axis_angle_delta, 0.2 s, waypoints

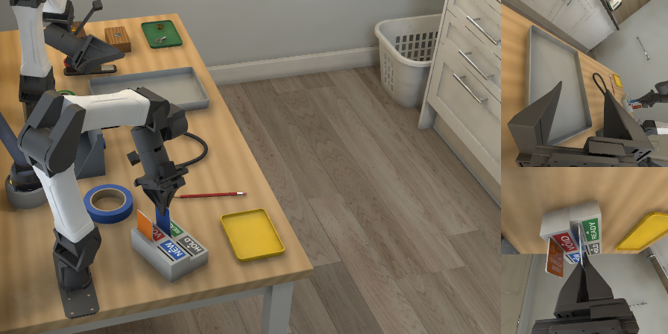R 263 -235 92, 20 -47 -86, 92 38 0, 1. L 290 379 129, 75 -58 -32, -31 -73 60, 75. Camera -40 -1562 1283, 28 74 -62, 95 -31 5

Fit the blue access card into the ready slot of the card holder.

right position: 0.1 -0.2 -0.9; rotation: 0.90 0.44 -0.01 2.2; gripper: 0.0
left position: 0.0 0.0 0.0
